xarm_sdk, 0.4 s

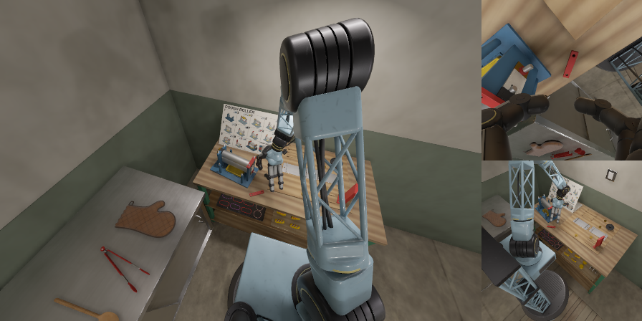R 531 264 1030, -25 22 -94, -72 -69 3, 34, tips 0 -30 158, 30 125 157, 0 27 160, -30 122 159. Base. Head 17 52. Camera 12 248 1775, 60 17 -79, 29 -96 1
arm.set_servo_cartesian([530.5, 263.6, 1029.6, 177.9, 19.4, -46.6])
arm.set_gripper_position(189)
arm.move_thumb(0.0, -29.6, 157.8)
arm.move_index(30.3, 124.6, 157.0)
arm.move_middle(0.0, 27.5, 160.0)
arm.move_ring(-30.3, 122.3, 159.2)
base.move(0.0, 0.0, 0.0)
head.move(16.6, 51.6)

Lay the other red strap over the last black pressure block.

arm.set_servo_cartesian([496.0, 254.0, 927.0, 176.6, 19.4, -56.7])
arm.set_gripper_position(188)
arm.move_thumb(0.0, -30.2, 158.4)
arm.move_index(30.3, 124.4, 157.1)
arm.move_middle(0.0, 27.6, 160.0)
arm.move_ring(-30.3, 125.9, 155.7)
head.move(16.5, 51.6)
